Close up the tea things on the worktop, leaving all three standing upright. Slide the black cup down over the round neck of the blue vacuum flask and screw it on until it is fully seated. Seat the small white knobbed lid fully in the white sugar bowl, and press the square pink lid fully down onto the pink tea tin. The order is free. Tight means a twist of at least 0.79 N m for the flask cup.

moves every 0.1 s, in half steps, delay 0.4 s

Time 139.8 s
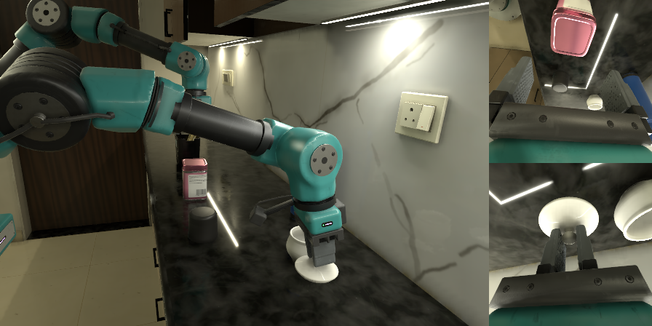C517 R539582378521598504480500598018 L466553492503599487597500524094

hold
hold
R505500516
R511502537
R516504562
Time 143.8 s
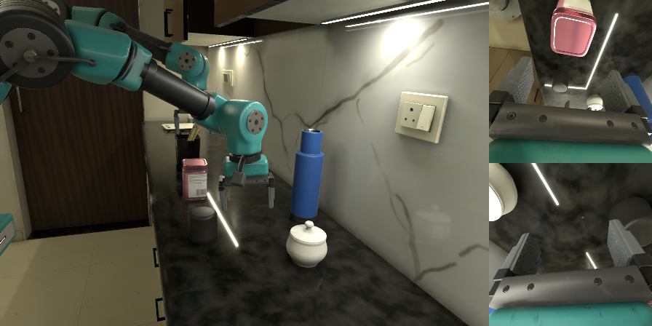C517 R503581420507600502403507478094 L466553492503599487597500524094

R441506522498448507500
R462502513500470503500
R484502505500488500500
hold
hold
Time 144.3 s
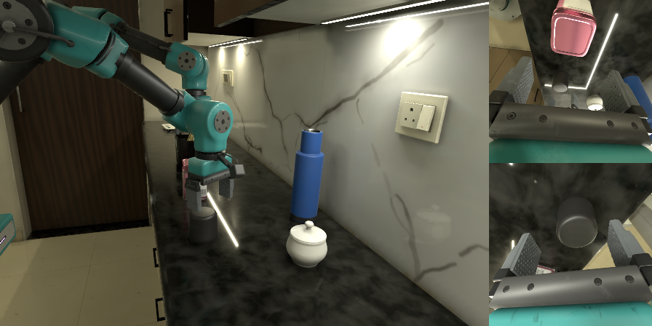C517 R482583427500600499443500418094 L466553492503599487597500524094

hold
R503518500501500502500
R504540499
R503556498
R502558499
R502552499
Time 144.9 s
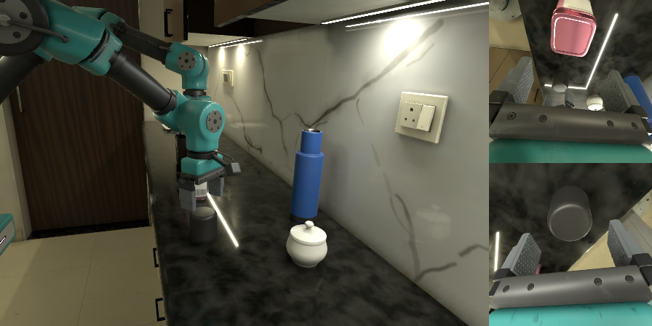C517 R480583428500600500447500415094 L466553492503599487597500524094

R500538500500500500460
R500520500500500500460
R500508500500500500460
R500500500500500500460
R500498500500500500460
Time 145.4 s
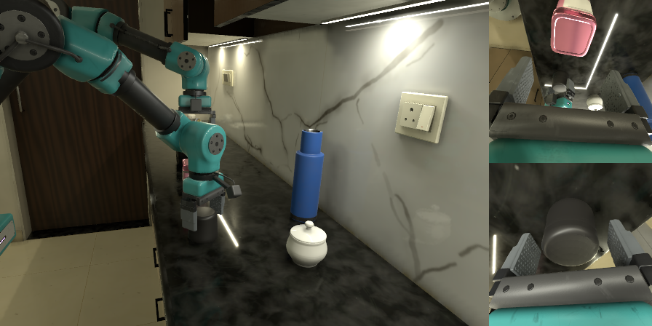C517 R481597428500600500447500415094 L466553492503599487597500524094

R500498500500500500490
R500496500500500500490
R499480498500500500490
R499460496
R495434484500490500500
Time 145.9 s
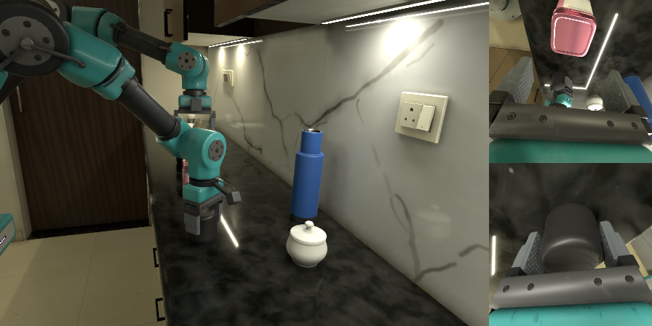C517 R481599428500600500447500415073 L466553492503599487597500524094

R488416472500476500500
R485404461500466500500
R482400455498458501500 L503500498501498502500
R480396452498452501500 L512504486511490501500
R481398454498450501500 L524508473524480499500
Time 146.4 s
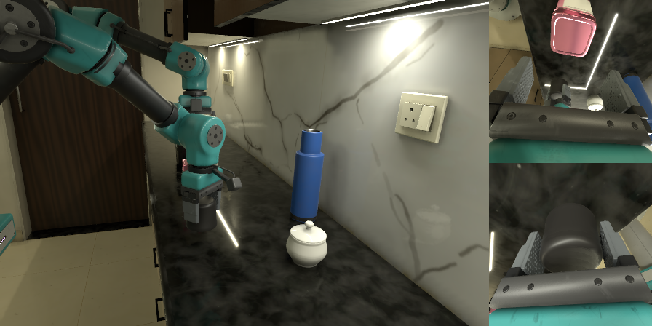C517 R479585424500600500455500411073 L466553492503599487597500524094

R481396451500448500500 L543510461540464496500
R481398454500448500500 L559512458553452489500
R484404457498452501500 L564510465553448476500
R483408460498456501500 L566508473549446466500
R486416463500462500500 L568506479544448455500
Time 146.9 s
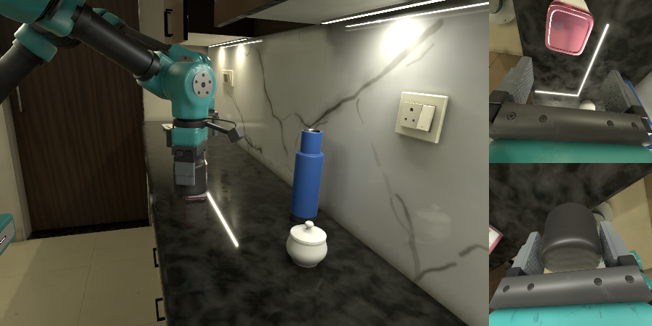C517 R474557412500600500498500400073 L472554486504600505592494539094

R487422464500470500500 L569504481540452445500
R488438472498478501500 L567502485531458440500
R491456479500484500500 L566504483522466434500
R494472487500490500500 L564502485516472431500
R499486493 L563502483508478427500
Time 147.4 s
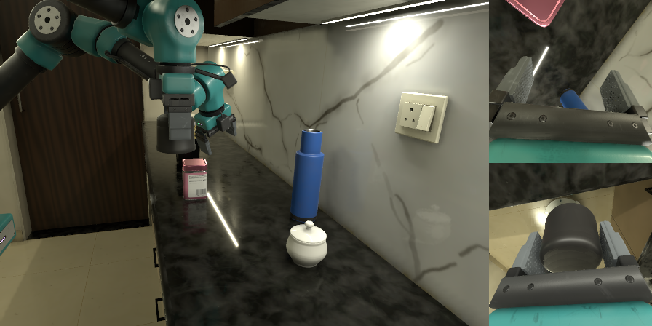C517 R470533401500600500536500407073 L490556479521583552554446564094

R502496499 L561506480501484425500
L560506476495490423500
R500500500 L562510471487496419500
L558510467479502422500
L559516461471510421500
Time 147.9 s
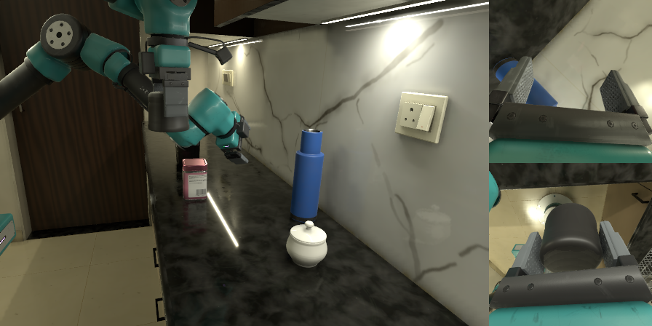C517 R469525398500600499544500410073 L507556474550552570491423563094

L556518455466518425500
L553524448464522432500
L546524448464524442500
L535524457470522455500
L523516471480516472500
